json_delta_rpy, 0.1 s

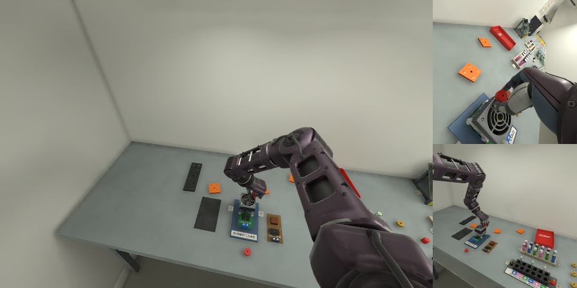R 458 -355 108, 0 0 -100, -40 -92 0, 14, tips 13 21 105, 12 58 106, 6 37 55, -8 35 49, -18 34 44. Base. Camera 130 -36 758, 69 -30 -66, -41 -91 0

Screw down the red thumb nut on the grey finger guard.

{"arm": {"position": {"x": -0.7, "y": -0.3, "z": 0.3}, "rotation": {"roll": 0.1, "pitch": 0.3, "yaw": 12.6}, "grip": 0.24, "thumb": {"thumb_x": -1.0, "thumb_y": 1.1, "thumb_z": 0.0}, "middle": {"middle_x": 0.0, "middle_y": -1.0, "middle_z": 3.0}, "ring": {"ring_x": 0.0, "ring_y": 0.0, "ring_z": 1.0}, "little": {"little_x": 0.0, "little_y": 0.0, "little_z": 1.0}}}
